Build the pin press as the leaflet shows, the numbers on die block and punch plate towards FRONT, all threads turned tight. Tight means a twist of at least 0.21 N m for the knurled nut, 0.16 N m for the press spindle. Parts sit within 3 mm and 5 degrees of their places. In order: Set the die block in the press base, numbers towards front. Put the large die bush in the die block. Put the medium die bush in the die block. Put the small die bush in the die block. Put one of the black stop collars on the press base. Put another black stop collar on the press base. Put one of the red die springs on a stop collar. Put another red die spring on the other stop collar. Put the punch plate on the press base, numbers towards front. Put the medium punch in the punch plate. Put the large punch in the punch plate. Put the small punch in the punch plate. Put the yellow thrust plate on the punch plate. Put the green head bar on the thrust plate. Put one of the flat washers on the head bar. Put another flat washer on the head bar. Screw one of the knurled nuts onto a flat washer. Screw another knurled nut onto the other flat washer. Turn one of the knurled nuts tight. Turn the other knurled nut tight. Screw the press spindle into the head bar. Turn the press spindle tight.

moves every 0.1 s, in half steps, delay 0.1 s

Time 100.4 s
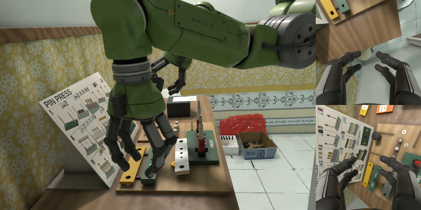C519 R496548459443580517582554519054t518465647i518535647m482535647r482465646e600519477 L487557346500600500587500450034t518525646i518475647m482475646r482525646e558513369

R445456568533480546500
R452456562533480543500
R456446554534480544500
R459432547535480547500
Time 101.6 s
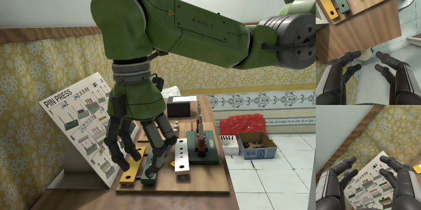C519 R473519483402513514519567571055t518465647i518535647m482535647r482465646e610523479 L487558346500600500587500450034t518525646i518475647m482475646r482525646e558513369

hold
R502498501 Lt500502500i500499500m500499500r500502500
R499476504510494513500 L505502514500498500500t500507500i500493500m500493500r500507500
R495446509525486530500 L509508535498494499500r500507500
R498432506535480540500 L513514558498490499500
R503432502538478542500 L517518576500488497500
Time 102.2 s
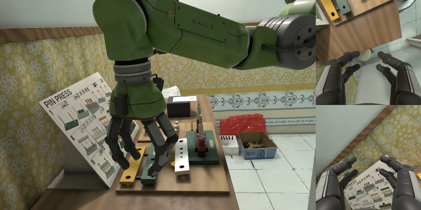C519 R472513483401502510509562578055t518465647i518535647m482535647r482465646e611522479 L487559350501600500588499452044t518530647i518470647m482470646r482530647e559513371

R511438496539478541500 L518522585498486496500
R517442478545470540500 L520524586498486496500
R522458472543470536500 L518522585500486497500
R525470471542474537500 L517524586500486497500
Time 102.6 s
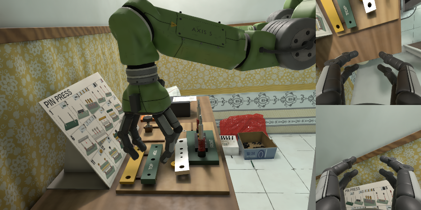C519 R473499481404473490480535592055t518465647i518535647m482535647r482465646e609507478 L491563367503600498592497461048t518532646i518468647m482468646r482532647e564515377

R530484468543474536500 L515524585500486497500
R534494466544472534500 L518524585500486497500
R538506464544470531500 L518522585501486496500
R541516463544470531500 L518522585501486496500
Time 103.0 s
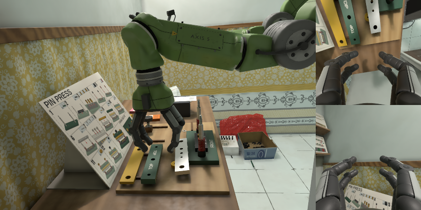C519 R480495473418458461458497591055t518465647i518535647m482535647r482465646e605510479 L494569386505600497596494472048t518532646i518468647m482468646r482532646e567515382

R503498500500500500500 L503498500500500500500
hold
hold
hold
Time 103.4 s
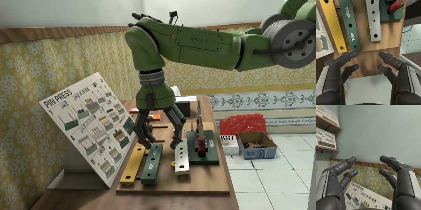C519 R482495471423457453454488588055t518465647i518535647m482535647r482465646e604511479 L495570391507600497596493474048t518532646i518468647m482468646r482532646e567515384

hold
R503500500
R506502495505496504500
R510504490509492507500
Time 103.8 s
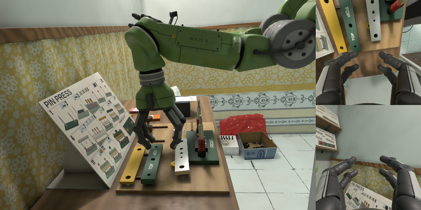C519 R482495471423457453454488588055t518465647i518535647m482535647r482465646e604511479 L495570391507600497596493474048t518532646i518468647m482468646r482532646e567515384

R513508483517488511500
R518516476522484514500
R524520476523482516500
R526522477526482515500 L502500504
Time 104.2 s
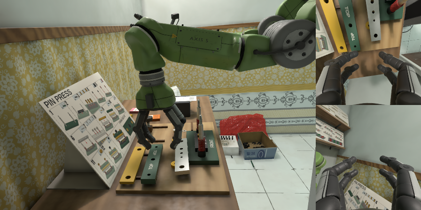C519 R485498467431457442448474581055t518465647i518535647m482535647r482465646e601512480 L495570390507600497596493474048t518532646i518468647m482468646r482532646e567515384

R526528480526480515500 L505504519500496500500
R528532484525480517500 L509510537500494500500
R529534485525480517500 L511514551500492497500
R529536485526480515500 L514516561500490497500
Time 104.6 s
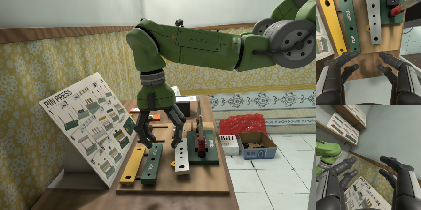C519 R490504462445462426442454567055t518465647i518535647m482535647r482465646e596514482 L496571395507600497597493476048t518532646i518468647m482468646r482532646e568515385

R529538489528480516500 L514516564501488498500
R529542492528480516500 L515518562501488498500
R529546495526482515500 L516520561501488498500
R530548498525482517500 L516524558501490498500
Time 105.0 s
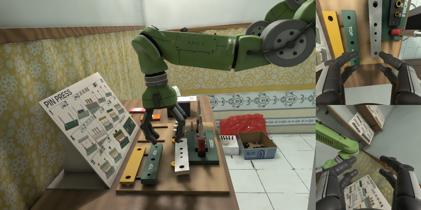C519 R497513459460473412440435547055t518465647i518535647m482535647r482465646e592515485 L498575408509600498598491484048t518532646i518468647m482468646r482532646e567515388

R530550500525480517500 L520530546501492498500
R528552504526480515500 L522532534501494498500
R528554506528480516500 L523536520501496498500
R527554508526480515500 L523536510
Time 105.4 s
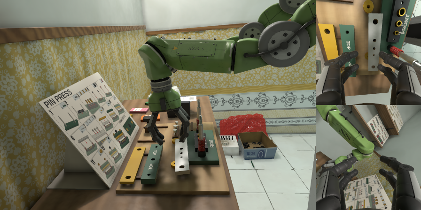C519 R503525460476486404444421526055t518465647i518535647m482535647r482465646e587516488 L502582419511599498599489491048t518532646i518468647m482468646r482532646e567516391

R521542509520486510500 L523534503
R514528505514490508500 L520528500
R508512503 L511516499
L504506498
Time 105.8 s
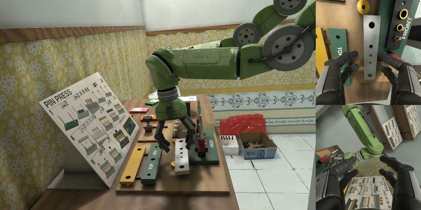C519 R508535461487498401450414508055t518465647i518535647m482535647r482465646e583516490 L506589420511599499599489492048t518532646i518468647m482468646r482532646e570518391

hold
hold
hold
hold
R504498495 L504498498
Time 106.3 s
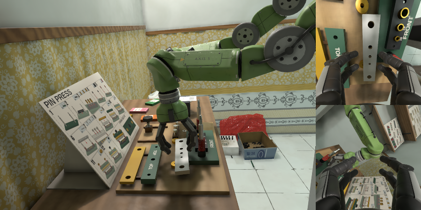C519 R508536462488499401450413507055t518465647i518535647m482535647r482465646e582516490 L507590420511599499599489492048t518532646i518468647m482468646r482532646e570519391

hold
L502498497
hold
hold
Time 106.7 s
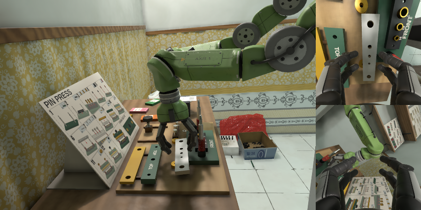C519 R508536461488499401450413507055t518465647i518535647m482535647r482465646e583516490 L507590420511599499599489492048t518532646i518468647m482468646r482532646e571519390

hold
L504510501
L509520502500498500500
L510522500
L507520498
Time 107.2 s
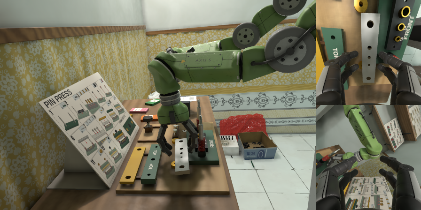C519 R508536461488499401450413507055t518465647i518535647m482535647r482465646e583516490 L508592420511599499599489492048t518532646i518468647m482468646r482532646e571519390

L504518498
L503514500
L503508500
hold
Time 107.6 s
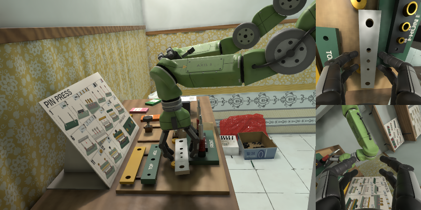C519 R508536461488499401450413507055t518465647i518535647m482535647r482465646e583516490 L509596420511599499599488492048t518532646i518468647m482468646r482532646e571520390

hold
Lt500497500i500503500m500502500r500497500
Lt500495500i500505500m500505500r500495500
Li500506500
Lt500495500i500506500m500505500r500495500
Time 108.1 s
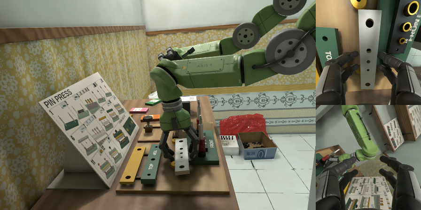C519 R508536461488499401450413507055t518465647i518535647m482535647r482465646e583516490 L509597420511599499599489492043t518529646i518470647m482470646r482531647e571520390

Lt500495500i500506500m500505500r500495500
Lt500501500i500501500r500495500
Lt500501500m500499500r500495500
Lt500493498i500510497m500508498r500492498
Lt500482494i500525491m500523492r500477492
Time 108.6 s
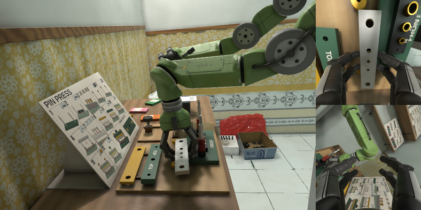C519 R508536461488499401450413507055t518465647i518535647m482535647r482465646e583516490 L509597420511599499599489492039t518528647i518473647m482472647r482528647e571520390

Lt500474489i500537483m500536484r500465484
Lt500473489i500537482m500535484r500464484
Lt500480493i500529488m500526490r500473490
Lt500483495i500525491m500522493r500477493
Lr500478493
Lt500483495
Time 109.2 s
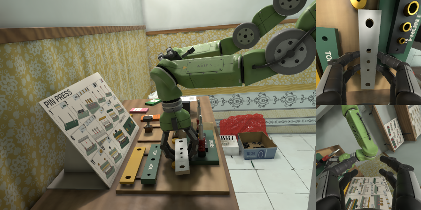C519 R508536461488499401450413507055t518465647i518535647m482535647r482465646e583516490 L509597420511599499599489492034t518525646i518475646m482475646r482525646e571520390

hold
Lt500484495i500524492m500521493r500478493
Li500523492r500479493
Lm500520493
L501498498
L501494498
L501488498
L500478500t500483495i500524492m500521493r500478493
L497468500t500484495i500523492m500520494r500480494
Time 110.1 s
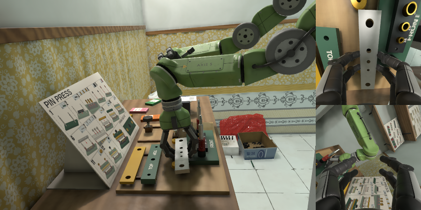C519 R508536461488499401450413507055t518465647i518535647m482535647r482465646e583516490 L508595420511599499599489492034t518525646i518475647m482475646r482525646e571520390

L497456500
L496448499t500483494i500526490m500523492r500477492
L494440501t500481493i500528489m500525490r500475491e493488502
L494432501t500479492i500530487m500528489r500472489e490488503
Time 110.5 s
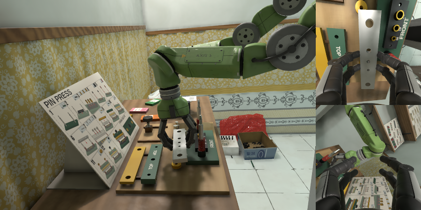C519 R508536461488499401450413507055t518465647i518535647m482535647r482465646e583516490 L507586420511599499599489492034t518525646i518475647m482475646r482525646e571518390

L492428501506504502500m500527489
L494432501514508505500i500530488r500473490
L496440499521510509500
L497446498525512510500
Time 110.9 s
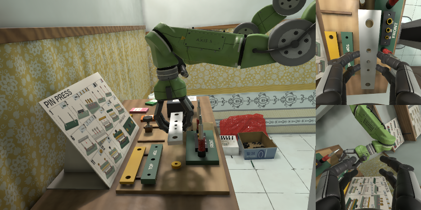C519 R508536461488499401450413507055t518465647i518535647m482535647r482465646e583516490 L506571421508600505599493488034t518525646i518475647m482475646r482525646e572515389

L498454499529514512500
L498462499530516513500
L498466499532516514500
L497468500532516514500
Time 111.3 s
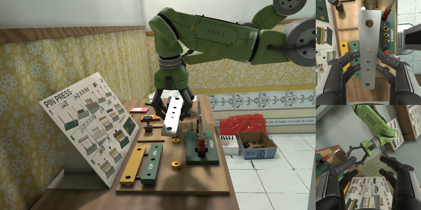C519 R508535461488499401450413507055t518465647i518535647m482535647r482465646e583516490 L504562421500596527597507477034t518525646i518475647m482475646r482525646e577515385

L498470499531516516500
L498472499532516514500
L499472502532516514500
L499472502532516514500
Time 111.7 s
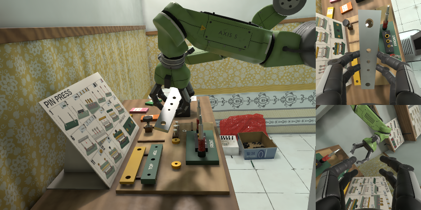C519 R508536461488499401450413507055t518465647i518535647m482535647r482465646e583516490 L504555422494587549592524469034t518525646i518475647m482475646r482525646e582517382

L499472502532516514500
L498472503533516516500
L498474503533516516500
L498474503532516514500
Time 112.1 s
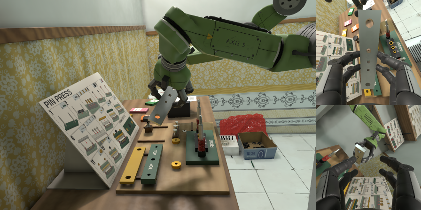C519 R508536461488499401450413507055t518465647i518535647m482535647r482465646e583516490 L503549423492571570584543466034t518525646i518475646m482475646r482525646e584518381

L498474506532516514500
L498476509532516514500
L499478512532516514500
L497478513532516514500
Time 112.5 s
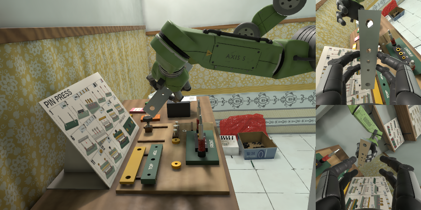C519 R508536461488499401450413507055t518465647i518535647m482535647r482465646e583516490 L502543426495552585574559469034t518525646i518475646m482475646r482525646e582519380

L497480518532516514500
L497482520533516516500
L500488523533516516500
L502492524532516514500
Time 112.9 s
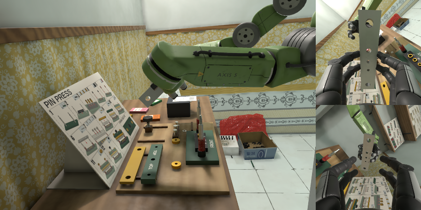C519 R508536461488499401450413507055t518465647i518535647m482535647r482465646e583516490 L501539430501529596563574477034t518525646i518475646m482475646r482525646e578520379

L502494527532516514500
L502496527531514516500
L501498521526512512500
L502500514517508508500
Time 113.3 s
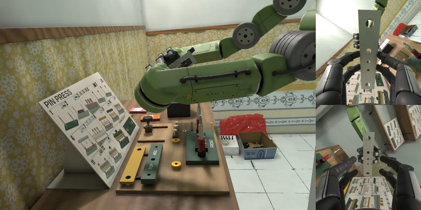C519 R508536461488499401450413507055t518465647i518535647m482535647r482465646e583516490 L501538436511507599552585489034t518525646i518475646m482475646r482525646e571521379

L504498508508504503500
L504498501
hold
hold
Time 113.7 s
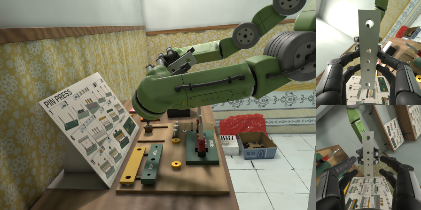C519 R508536461488499401450413507055t518465647i518535647m482535647r482465646e583516490 L501538437513502599550587492034t518525646i518475646m482475646r482525646e569521379

R499498479e505512491 Le500510500
R496498459
R496500446501500498500
R496498444 L501496498502500501500
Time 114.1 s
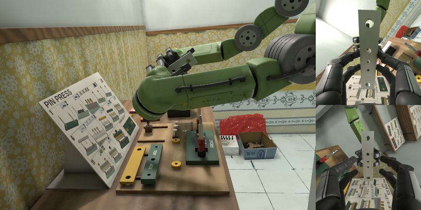C519 R507535455488499401450414507055t518465647i518535647m482535647r482465646e584517488 L501538437513502599550586492034t518525646i518475646m482475646r482525646e569523379

R496498449
R497498458
R500500474
hold
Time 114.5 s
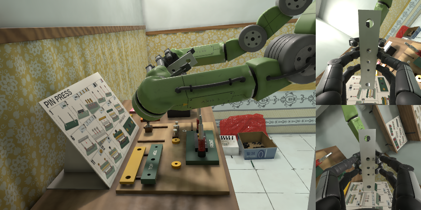C519 R506536445488500401450414506055t518465647i518535647m482535647r482465646e586518485 L501538437513501599549587492034t518525646i518475646m482475646r482525646e569522379

hold
hold
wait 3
R502498501
hold
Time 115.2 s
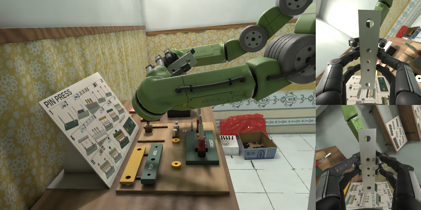C519 R506536445488500401450414506055t518465647i518535647m482535647r482465646e586519485 L501538437513501599549587492034t518525646i518475646m482475646r482525646e569522379

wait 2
R503500492
R503500487
R501500483503500500500
R501500483
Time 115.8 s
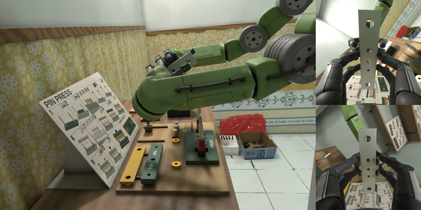C519 R506536444488500401450414506055t518465647i518535647m482535647r482465646e586519484 L501538437513501599549587492034t518525646i518475646m482475646r482525646e569522379

R502498484
R503498487
R501498493
hold
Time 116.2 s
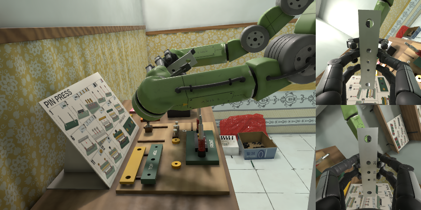C519 R506536440488501401450414505055t518465647i518535647m482535647r482465646e587519484 L501538437513501599549587492034t518525646i518475646m482475646r482525646e569522379

hold
hold
Rt500506500i500494500m500494500r500505500
Rt500512500i500488500m500488500r500511500
Rt500512500i500488500m500488500r500512500
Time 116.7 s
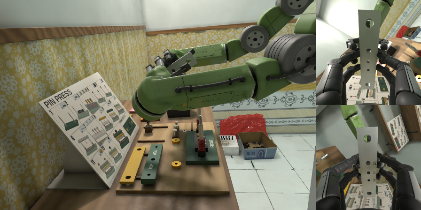C519 R506536440488501401450414505049t518468647i518533647m482533647r482467647e587519484 L501538437513501599549587492034t518525646i518475646m482475646r482525646e569522379

Rt500508498i500489497m500489497r500511498
Rt500516494i500477491m500477491r500522492
Rt500522491i500469487m500469487r500530488
Rt500521492i500471489m500471489r500528489
Rt500521492i500470488m500470488r500529488
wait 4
Lt500489497i500516495m500514496r500486496
Lt500501500i500501500m500501500r500499500
Li500499500m500499500r500501500
L503498500t500501500i500498500m500498500r500501500
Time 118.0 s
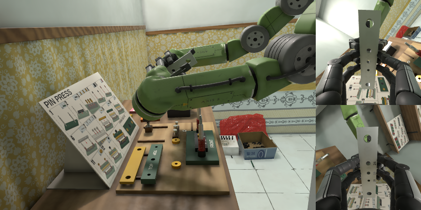C519 R506536440488501401450414505034t518475646i518525646m482525646r482475646e587519484 L501538437513501599549587492036t518527647i518474647m482475646r482527646e569522379

R503498500 Lt500501500i500498500m500498500r500501500
Lt500502500i500498500m500498500r500502500
Lt500507500i500493500m500494500r500506500
Lm500494500r500507500
Lt500504500r500504500
Lm500497500
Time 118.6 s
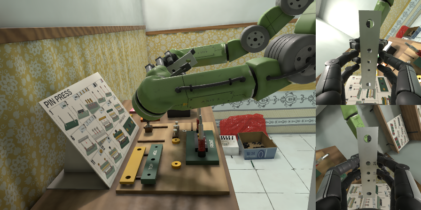C519 R506536440488501401449414505034t518475646i518525646m482525646r482475646e587519484 L501538437513501599549587492049t518533647i518468647m482469646r482533647e569522379

hold
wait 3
L502498497
L502498491
L498500473
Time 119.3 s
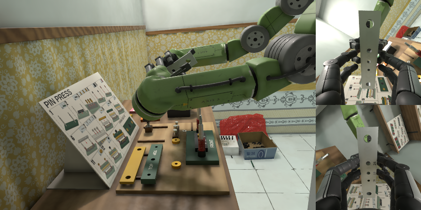C519 R506536440488501401449414505034t518475646i518525646m482525646r482475646e587519484 L501538437513501599549587492052t518534647i518466647m482466646r482534647e569522379

L495502448
L493502434492496497500
L493502437479490491500
R507498501500498503500 L496502446469484488500
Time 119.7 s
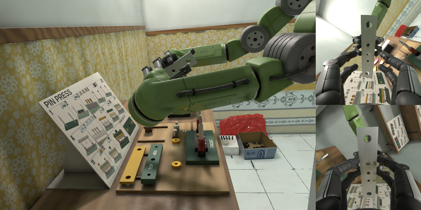C519 R506536440488501401449414505034t518475646i518525646m482525646r482475646e587519484 L499538425511505599551585490052t518534647i518466647m482466646r482534647e568522377

R514498505502496504500 L498502453465482486500
R518500509505492509500 L497504458465480486500
R521500509511484516500 L495506461464480485500
R519500507516476522500 L495506461464480485500
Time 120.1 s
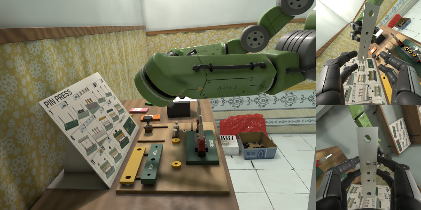C519 R509536441492504400454411500034t518475646i518525646m482525646r482475646e587519484 L498540415498530595562575478052t518534647i518466647m482466646r482534647e573521375

R515502504519472525500 L495508461463482486500
R513502503520472526500i500471488m500472488 L495510461464482487500
R513502503520472526500 L495510464465480486500
R514500501520472526500 L495510464464480485500
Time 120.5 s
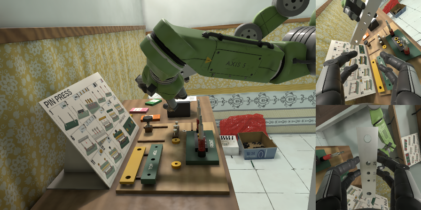C519 R512537442510518402473406480034t518475646i518525646m482525646r482475646e581516485 L496543406490555583574560469052t518534647i518466647m482466646r482534647e576519376

R514502501519472525500 L495512464464482485500
R513502500519472525500 L495512464464482485500
R513504500520472526500e478472496 L494514465463480486500e494496501
R512504501519472527500 L494514465463480486500
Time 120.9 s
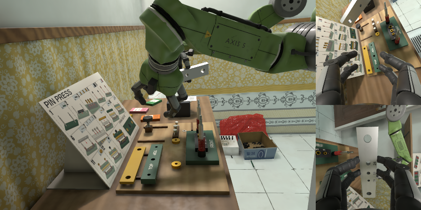C519 R515539442525535410497407463034t518475646i518525646m482525646r482475646e576513485 L494547397487576563585542467052t518534647i518466647m482466646r482534647e575517376

R513504500519472527500 L494516465465480486500
R513504500520472526500 L494516465464480485500
R514504498520472526500 L494516465463480486500
R514504498519472525500 L496516466463482486500
